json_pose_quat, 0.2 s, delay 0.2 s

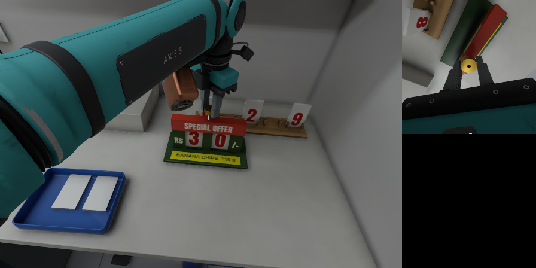R 545 -130 160, 0 0 -100, -58 -81 0, 28. Camera 102 -206 497, 71 15 -69, 25 -97 4
{"arm": {"position": [0.545, -0.130, 0.160], "rotation": [0.002, -0.952, 0.307, 0.000], "gripper": 0.028}}

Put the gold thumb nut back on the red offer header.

{"arm": {"position": [0.545, -0.130, 0.148], "gripper": 0.019}}
